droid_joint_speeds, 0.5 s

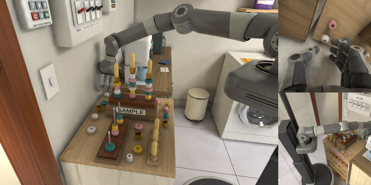R joints 0 83 42 44 -53 62 -146, 811 251 71, 11 24 -97, -90 43 0, 34, tips 0 -29 176, 30 27 178, 0 28 178, -30 28 178. Torso joints 892. Base. Camera -44 728 564, 65 -59 -48, -66 -75 2

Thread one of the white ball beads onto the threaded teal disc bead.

[-0.04, 0.13, -0.01, -0.12, 0.01, -0.04, -0.04, 0.78, 0.000, 0.000, 0.000, 0.000, 0.000, 0.000, 0.000, -0.002, 0.000, 0.000, 0.000, 0.000, 0.000, 0.000, 0.000, 0.000]
